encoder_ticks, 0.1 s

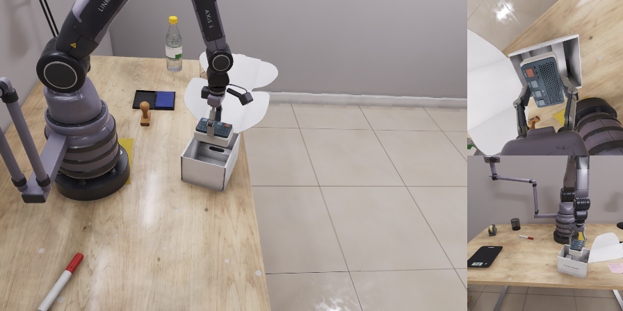R joints -5 34 128 0 18 25, 338 27 1044, -1 0 -100, -34 -94 0, 55. Camera 278 -722 1626, 12 73 -68, 99 -8 9
1995,2434,3509,2046,2252,2330,55

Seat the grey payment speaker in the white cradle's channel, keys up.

1995,2455,3510,2046,2230,2330,43
